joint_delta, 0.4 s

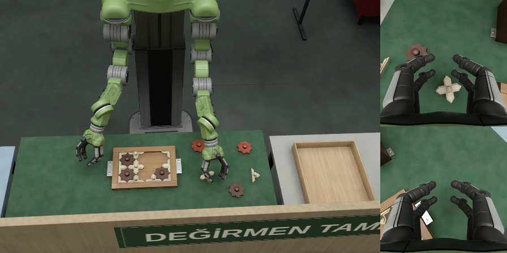R joints 10 -24 83 58 135 98 -98, 586 -355 107, 51 -35 -79, -57 -82 0, 28, tips 18 -22 146, 18 22 146, -18 22 146, -18 -22 146. L joints -2 2 51 64 143 91 -104, 693 212 82, 64 13 -75, 20 -98 0, 35, tips 18 25 147, 18 -25 147, -18 -25 147, -18 25 147. Torso joints 683. Base. Camera 1506 -63 1674, -56 10 -82, 9 99 5

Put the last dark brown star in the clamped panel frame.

R500500500500500500500500t500500500i500500500m500499500r500500500 L575606420413527415543499t500500500i500500500m500500500r500500500 B500500500
